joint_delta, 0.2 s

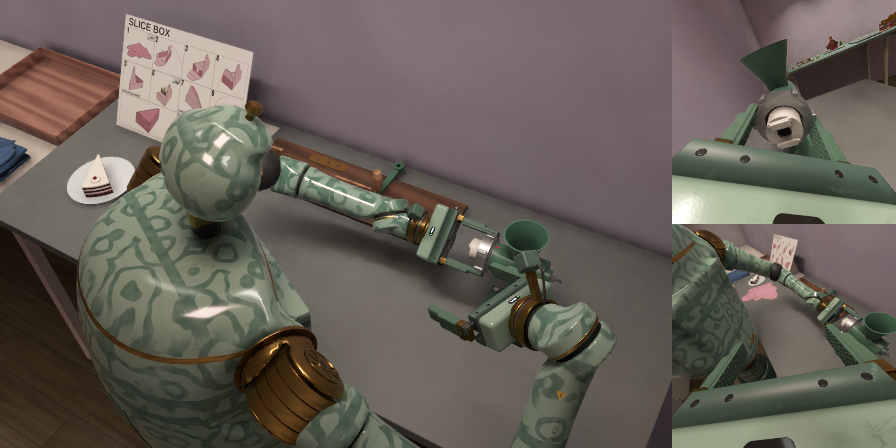R joints 39 42 6 119 -101 125 -75, 343 -214 1245, -9 90 -43, 99 10 1, 110. L joints 52 32 -76 86 -159 -17 -174, 543 -12 1011, 46 -89 0, -73 -38 -57, 70. Torso joints 392. Base. Camera -89 -749 2119, 28 63 -72, 87 -49 -9

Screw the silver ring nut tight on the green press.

L500501499501502500503520 B500500500
